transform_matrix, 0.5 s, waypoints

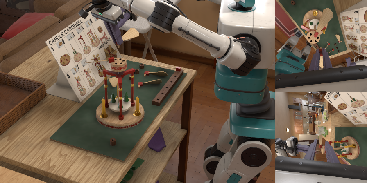R 578 -78 323, 29 92 -27, -18 -22 -96, 32. L 520 81 332, -21 -30 -93, 85 -53 -2, 11. Base. Camera 119 1633 1109, 17 -83 -53, -98 -20 0
right matrix: 0.939 -0.182 0.292 0.578 -0.328 -0.221 0.918 -0.078 -0.102 -0.958 -0.267 0.323; gripper: 0.032
left matrix: 0.489 0.845 -0.215 0.520 0.789 -0.534 -0.303 0.081 -0.371 -0.021 -0.928 0.332; gripper: 0.011
base: 0.000 0.000 0.000

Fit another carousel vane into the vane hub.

right matrix: 0.938 -0.182 0.294 0.578 -0.330 -0.222 0.917 -0.079 -0.101 -0.958 -0.269 0.322
left matrix: 0.889 0.404 -0.217 0.508 0.382 -0.914 -0.136 0.103 -0.253 0.038 -0.967 0.338; gripper: 0.007
